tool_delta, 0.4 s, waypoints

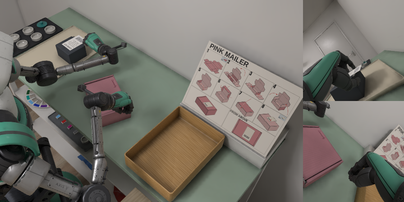R -124 1001 835, 8 99 10, 64 -12 76, 0, tips 14 39 124, 21 48 125, 4 50 124, -12 51 122, -27 53 110. L -330 1057 1350, -54 64 54, 45 77 -45, 16, tips 15 -25 124, 15 -68 125, 6 -43 74, -10 -40 66, -22 -39 60. Base. Camera 1947, 0 75 66, 100 0 0

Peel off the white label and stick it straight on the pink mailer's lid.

R500500500t501503498i501501500m500500500r500500500l500501500 L501475538523500500499t500500500i500500500m500500500r500500499l500500500 B500500500
